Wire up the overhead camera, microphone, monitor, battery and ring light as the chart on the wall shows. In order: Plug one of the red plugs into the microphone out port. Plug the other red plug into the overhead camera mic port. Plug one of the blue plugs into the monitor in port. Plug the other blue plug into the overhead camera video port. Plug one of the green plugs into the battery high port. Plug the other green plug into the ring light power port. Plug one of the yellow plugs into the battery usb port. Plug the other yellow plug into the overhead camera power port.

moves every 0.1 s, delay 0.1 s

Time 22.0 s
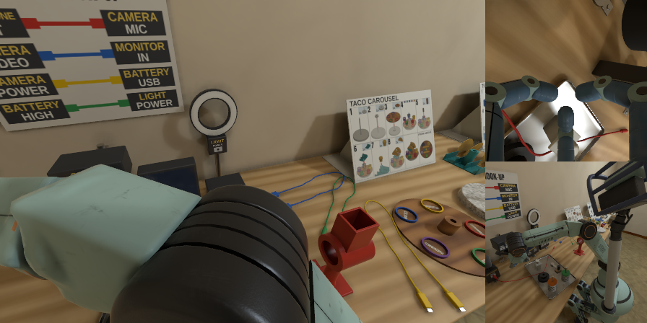C535 R418598323509585551585466541021t500482633i516510632m484509632e496536268

R553496517502512499500
R553497518503511501500
R552499518503511502500
R554502517502512502500
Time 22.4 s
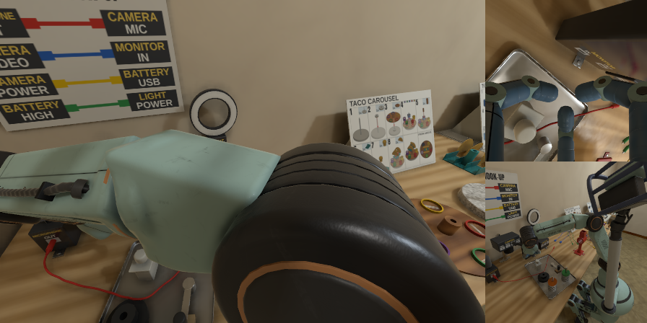C535 R445596331519584551591465524021t500482633i516510632m484509632e514525269

R553505515501513502500
R553506514501515502500
R552507512501516502500
R553510510500516503500
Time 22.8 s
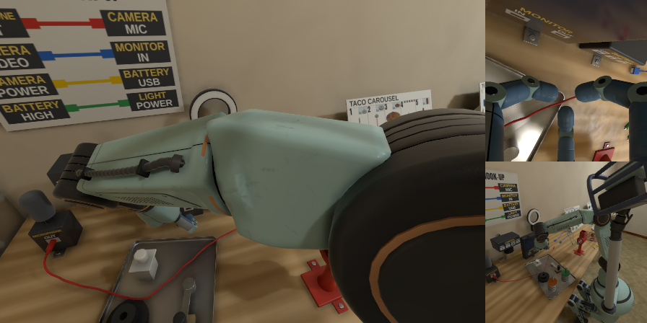C535 R468598338526584548595468503021t500482633i516510632m484509632e526521267

R552512509500516503500
R546515509500514503500
R537518510500511502500
R526520512500507501500
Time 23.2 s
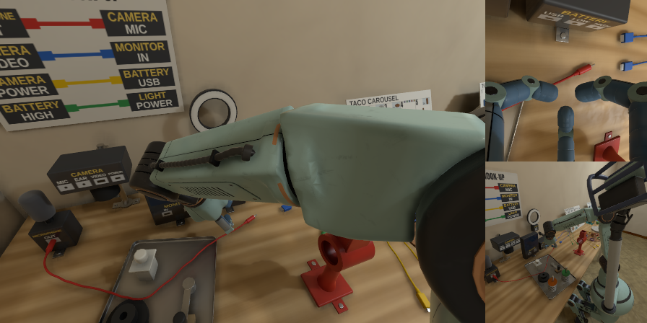C535 R488603341531585543595473484021t500482633i516510632m484509632e533519266

R515521512
R506513508500501500500
hold
R500500500
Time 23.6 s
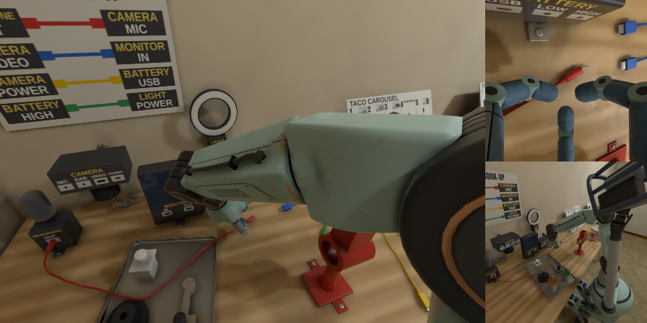C535 R496611346533585540594474478021t500482633i516510632m484509632e532519268

hold
R500503501
R506515505
R512526509
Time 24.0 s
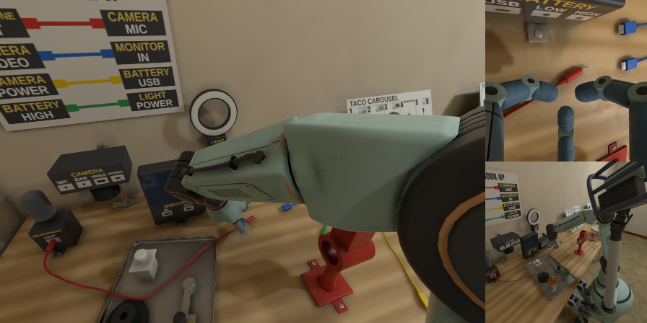C535 R496612346533585540594474478021t500482633i516510632m484509632e532520269

R512527509
R508520507
R504510504
hold
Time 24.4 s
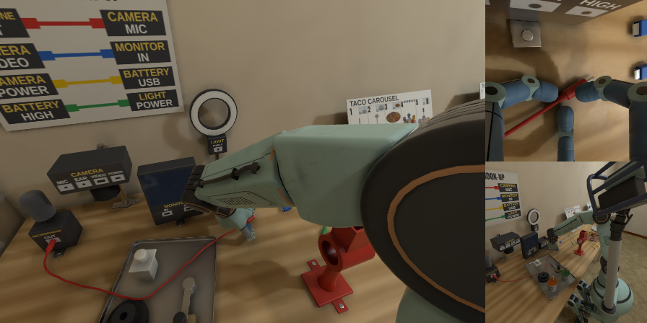C535 R500621349533585540594474478020t500482632i516510632m484509632e530521271

Rt500499501
Rm499500501
Rt500504501i496497500m503498501
hold
R501502501t500504500i496497500m504498500
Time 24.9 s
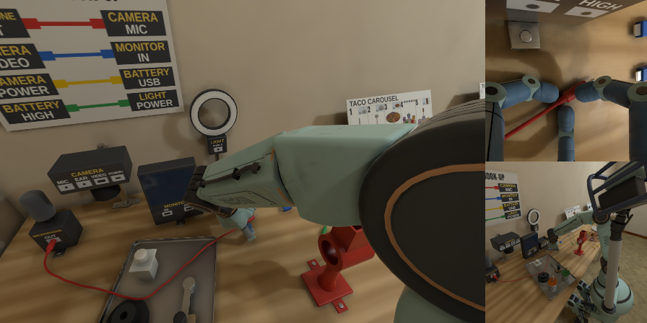C535 R500621350532586540594475478019t500483632i515509632m485509632e530521272

Rt500504500i500499500m504497500
Rt500504500i501500500m504497500
Rt500504500m500499500
R500500500t500500499i498500499m501498498
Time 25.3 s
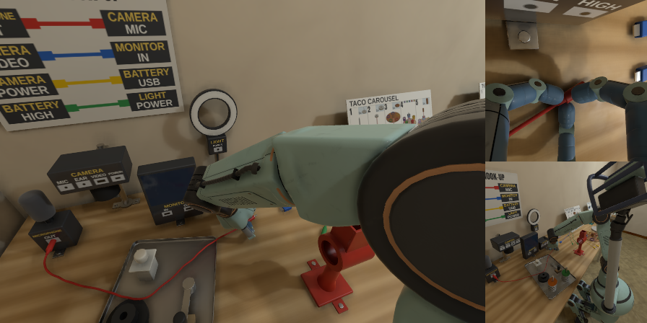C535 R500622350533585540594474478010t500489633i514507632m489507633e530521272

R500497501t500503497i494497497m505496496
R500493500
R500487500i495497498m506496497
R500482500t500504498m506496497
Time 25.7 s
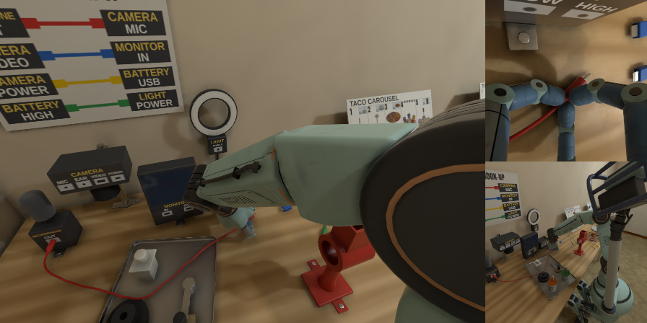C535 R500620350533585540594474478006t500490632i509505630m491506632e531521270

R500477500t500505497i496498498m507496495
R500474500t500506497i496498498m507495495
R500482500
Rt500504498i499499500m506495496
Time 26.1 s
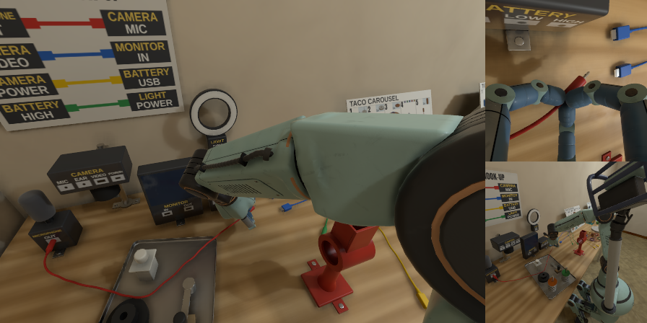C535 R501611350533585540594474478002t500491632i507504629m492506632e533519268

Ri500500501
Rt500505497i499499500
Rt500504497m505495496
R499498499t500505497i498499499m507494495
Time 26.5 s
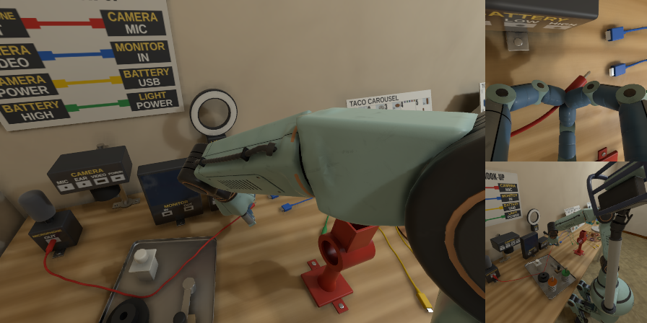C535 R500609350533585540594474478002t500491632i506504629m492506633e534519267

R493487497500498500500t500506496i497498498m508494494
R486475494500495500500
R475471489499490500500
R464473485498486499500
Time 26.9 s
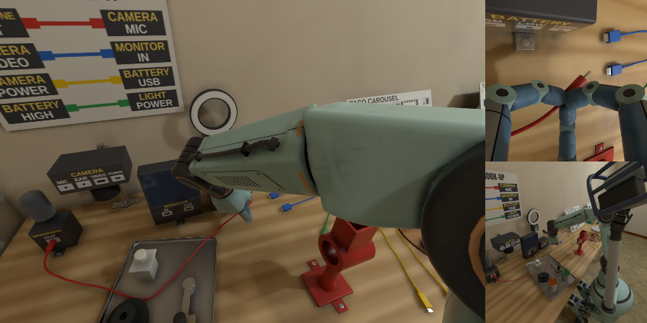C535 R496602348531585542595474483002t500491633i506504629m492506633e535518265

R459475482499484498500t500507496i497498498m508493493
R458477481499484498500t500507495i496497497m509493492
R457478481499484499500t500508494i495497496m510492491
R455479481499485499500t500509494i494496496m511492491
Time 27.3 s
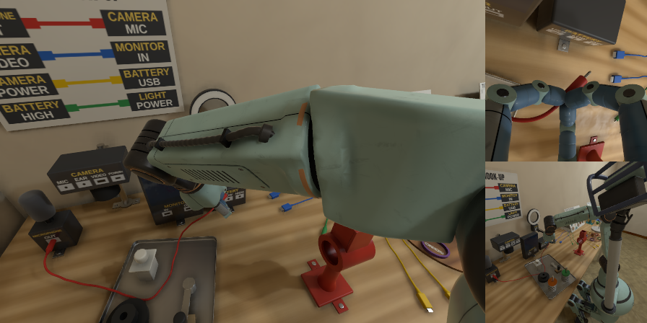C535 R480593341524585546596472503002t500491633i506504629m492507633e534518264

R455481482500486499500
R454484484500487500500
R453486484500488500500
R452487484500489500500
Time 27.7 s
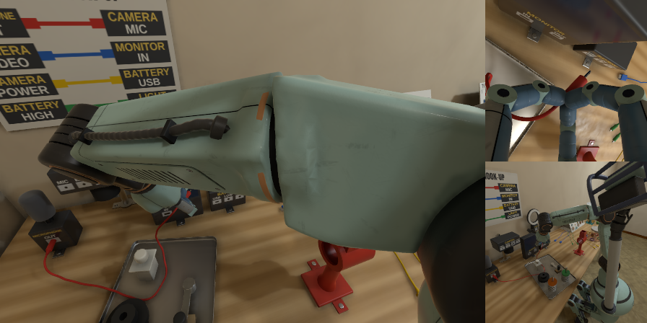C535 R458583333513585550592470526001t500492633i506504629m492507633e526520265

R452488483501489501500
R453489483501489501500
R453488482502489500500
R453487482502489500500
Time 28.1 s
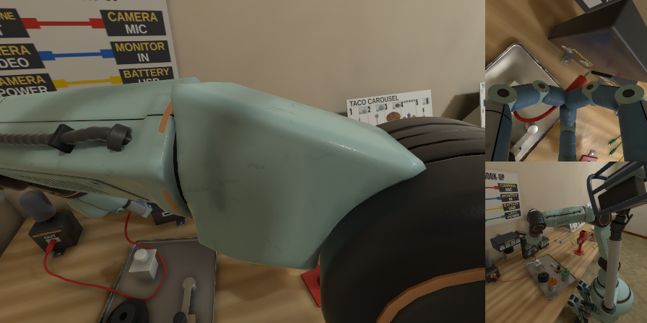C535 R439578326506585552587470539001t500492633i506504629m492507633e517523265

R454486482503488501500
R455486483504487501500
R459487486504487501500
R462490491504489502500
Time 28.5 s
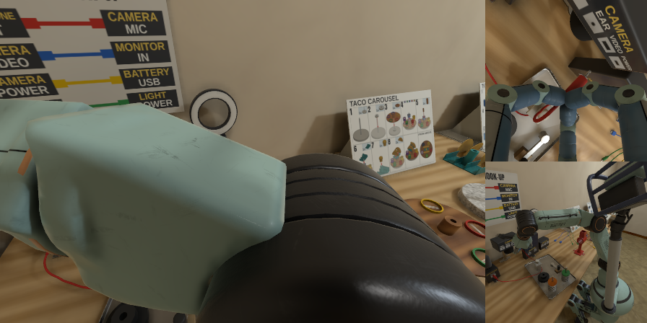C535 R418572318496583556579468552001t500492633i506504629m492507633e505528264

R468496500502492504500
R476502506501494505500
R487503506
Rt500508495i495497497m510492492
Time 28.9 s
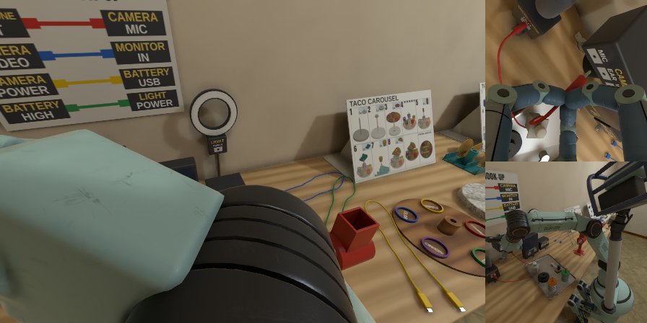C535 R403570318485580558573470561001t500492633i506504629m492507633e497533263

Rt500506496i497498498m508493493
hold
R500500502t500507496
R500505509
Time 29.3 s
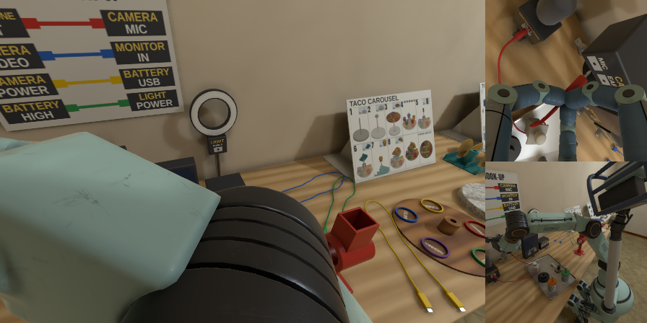C535 R403571318484580558573470562001t500492633i506504630m492507633e497533263

R500510515500499501500
R500508511
R500502504
hold
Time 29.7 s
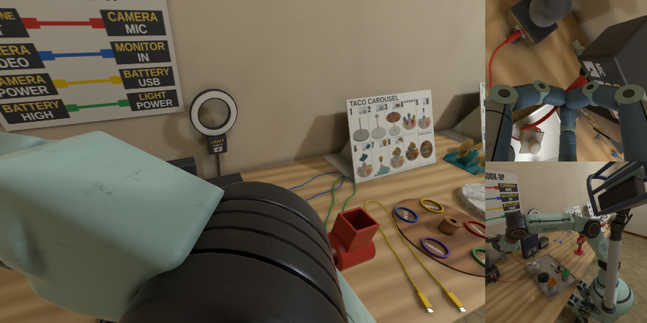C535 R403573322483580558573471562001t500492633i506504630m492507633e497533265

hold
R500502501
R500504502
R501506504
